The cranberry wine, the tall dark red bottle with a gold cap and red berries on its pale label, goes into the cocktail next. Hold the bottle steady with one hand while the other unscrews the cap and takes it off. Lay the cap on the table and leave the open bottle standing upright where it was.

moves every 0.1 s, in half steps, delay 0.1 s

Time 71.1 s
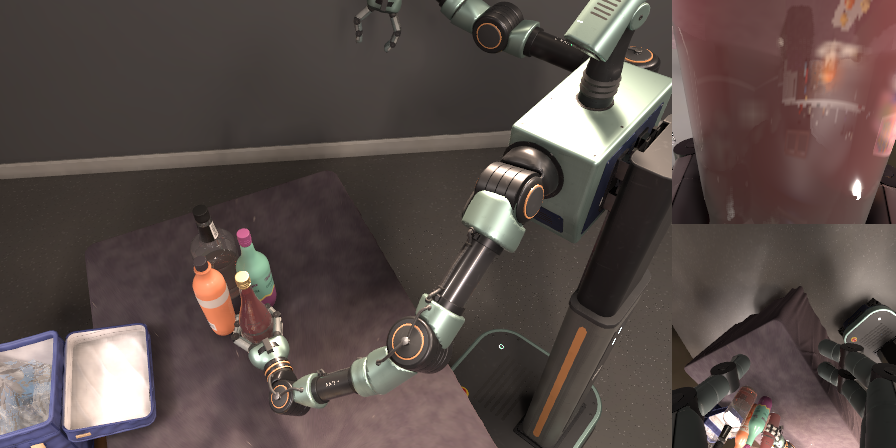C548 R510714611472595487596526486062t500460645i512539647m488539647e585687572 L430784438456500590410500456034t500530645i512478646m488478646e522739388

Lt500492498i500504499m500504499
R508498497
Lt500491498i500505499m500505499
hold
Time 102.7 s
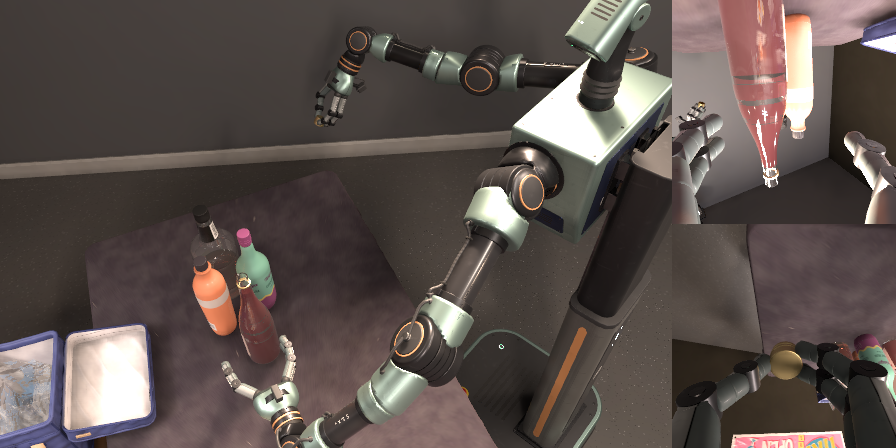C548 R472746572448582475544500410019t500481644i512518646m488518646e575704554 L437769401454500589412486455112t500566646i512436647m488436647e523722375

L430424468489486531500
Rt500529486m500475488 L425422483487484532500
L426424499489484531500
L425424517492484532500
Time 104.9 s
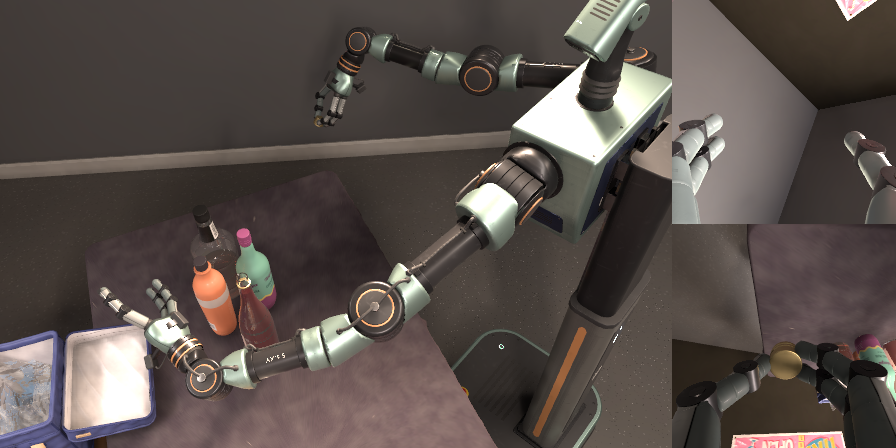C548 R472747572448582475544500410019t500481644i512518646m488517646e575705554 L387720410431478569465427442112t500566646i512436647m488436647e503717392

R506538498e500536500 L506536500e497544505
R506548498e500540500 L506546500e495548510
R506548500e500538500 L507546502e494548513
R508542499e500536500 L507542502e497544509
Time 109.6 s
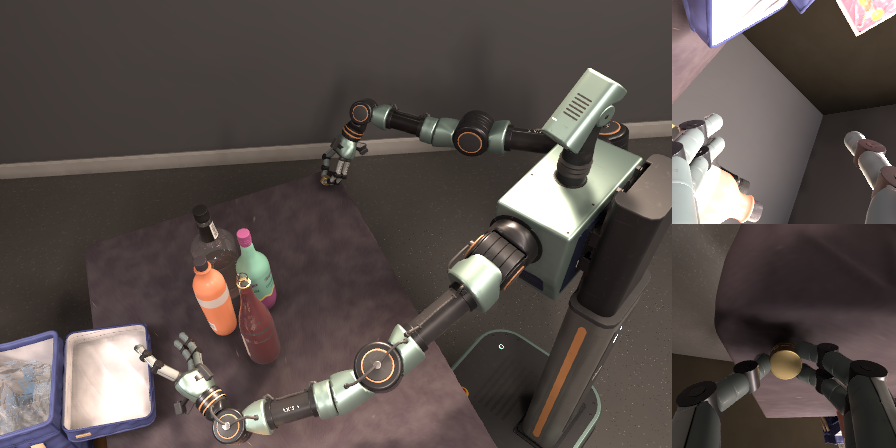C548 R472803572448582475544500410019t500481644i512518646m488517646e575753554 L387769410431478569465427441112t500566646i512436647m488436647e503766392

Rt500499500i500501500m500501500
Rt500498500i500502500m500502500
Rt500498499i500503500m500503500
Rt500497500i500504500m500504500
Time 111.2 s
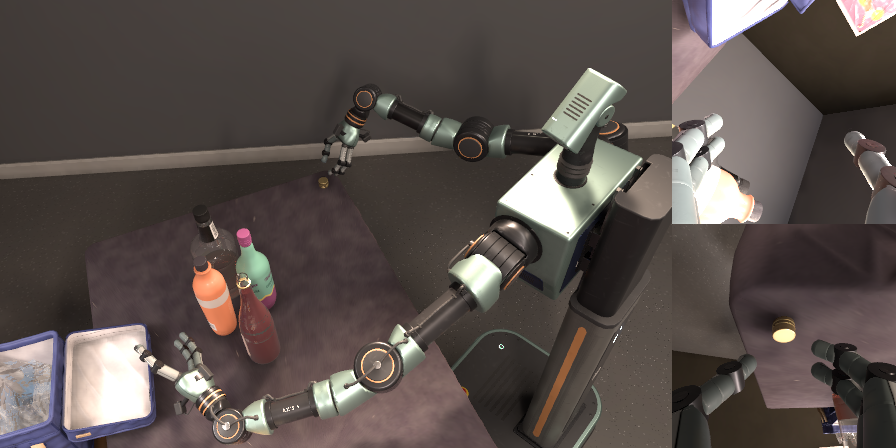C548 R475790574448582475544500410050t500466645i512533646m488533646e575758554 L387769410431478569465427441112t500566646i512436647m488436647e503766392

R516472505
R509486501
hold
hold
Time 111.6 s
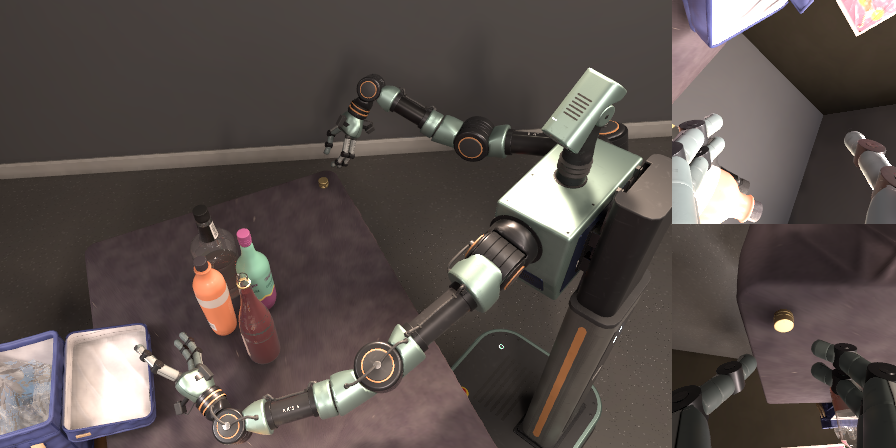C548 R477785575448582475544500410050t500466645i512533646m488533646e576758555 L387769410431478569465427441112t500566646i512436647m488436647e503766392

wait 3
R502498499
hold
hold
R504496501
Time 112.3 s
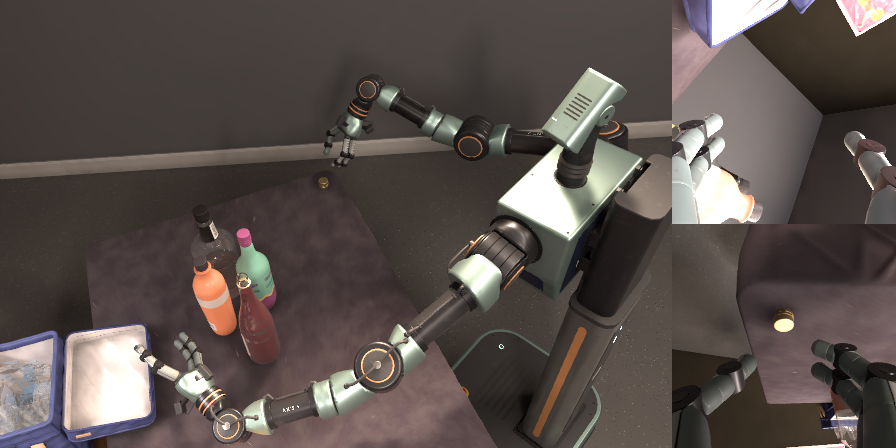C548 R477785575448582475544500410050t500466645i512533646m488533646e576757555 L387769410431478569465427441112t500566646i512436647m488436647e503766392

hold
hold
hold
hold
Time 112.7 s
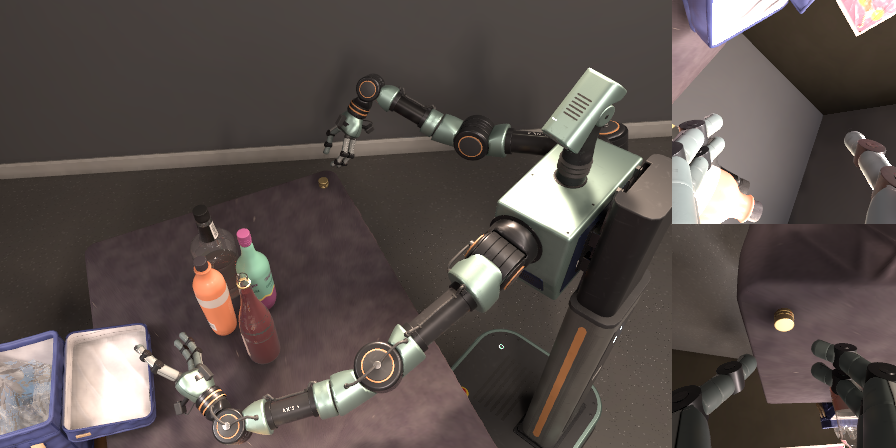C548 R477784575448582475544500410050t500466645i512533646m488533646e576757555 L387769410431478569465427441112t500566646i512436647m488436647e503766392

hold
hold
hold
hold
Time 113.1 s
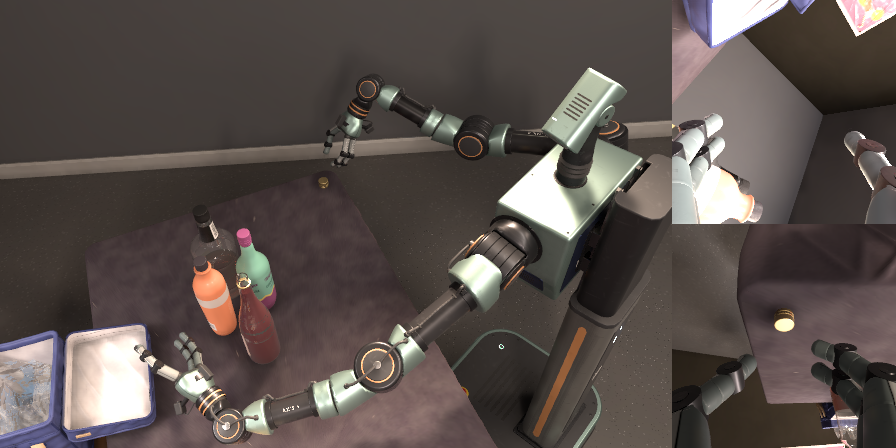C548 R477784575448582475544500410050t500466645i512533646m488533646e576757555 L387769410431478569465427441112t500566646i512436647m488436647e503766392

hold
hold
hold
hold
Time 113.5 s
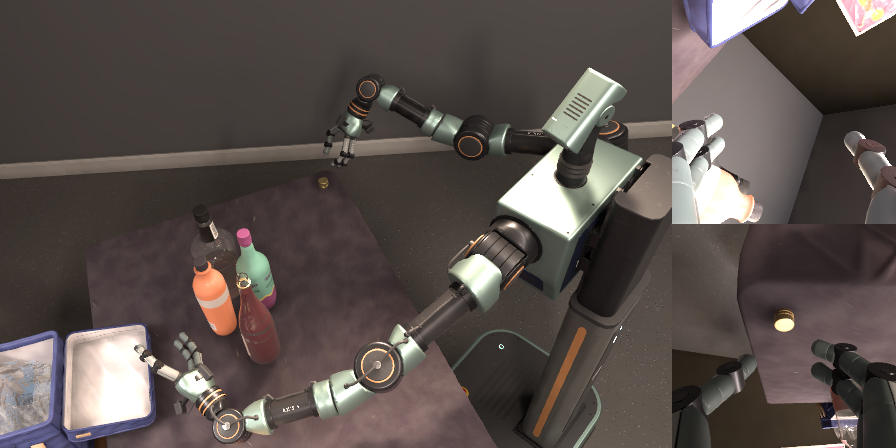C548 R477784575448582475544500410050t500466645i512533646m488533646e576757555 L387769410431478569465427441112t500566646i512436647m488436647e503766392

done
